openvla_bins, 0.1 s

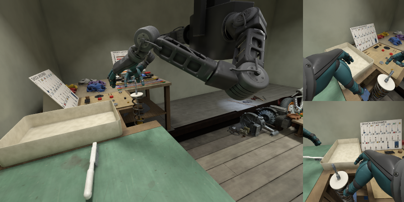R -104 -98 850, 12 95 -29, -99 10 -8, 61, tips 15 -7 124, 15 95 125, 6 43 74, -10 41 66. L -112 -88 637, 3 64 77, 100 -7 1, 91, tips 15 6 124, 21 -99 125, 4 -100 125, -13 -99 121. Base. Camera 1182, -7 -94 -35

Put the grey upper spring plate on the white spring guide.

116 128 142 130 131 129 117 128 130 126 128 124 121 128 128 128 128 128 128 128 128 128 128 128 128 241 128 128 128 128 128 128 128 128 128 128 128 128 128 128 128
